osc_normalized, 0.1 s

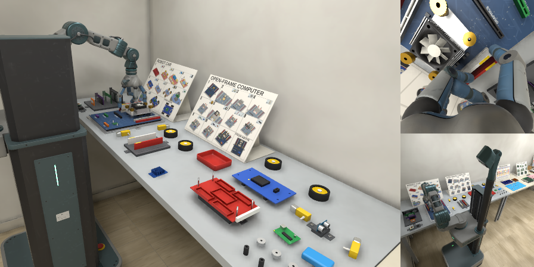R 231 -508 62, 0 0 -100, 100 0 0, 0, tips 0 8 146, 74 0 161, 0 -22 99, -73 0 161. Base. Camera -1248 165 558, 73 -57 -39, -60 -80 5

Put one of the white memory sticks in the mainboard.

[0.000, 0.000, 0.000, 0.000, 0.000, 0.000, 1.00, 0.000, 0.000, 0.000, 0.000, 0.000, 0.000, 0.000, 0.000, 0.000, 0.000, 0.000, 0.000, 0.000, 0.000, 0.000]
